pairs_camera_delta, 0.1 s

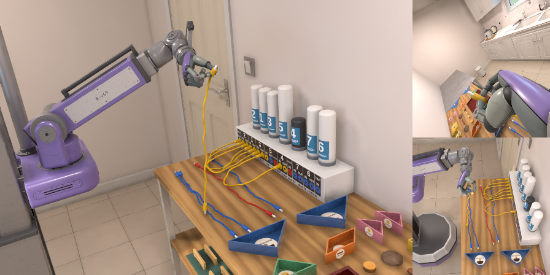R 24 -176 1153, 86 40 -32, -50 54 -67, 0, tips 18 36 106, 19 56 103, 7 32 69, -8 28 63, -17 31 56. Base. Camera 767, -11 -92 -38

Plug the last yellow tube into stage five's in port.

position x=+35 y=-19 z=+20 rotation rx=-2.4 ry=-14.7 rz=-5.8 thumb thumb_x=+4 thumb_y=+28 thumb_z=-25 index index_x=+6 index_y=-24 index_z=-23 middle middle_x=+0 middle_y=+0 middle_z=+0 ring ring_x=+0 ring_y=+0 ring_z=-1 little little_x=+1 little_y=+0 little_z=+0 | base forward=+0 left=+0 turn_left=+0.0
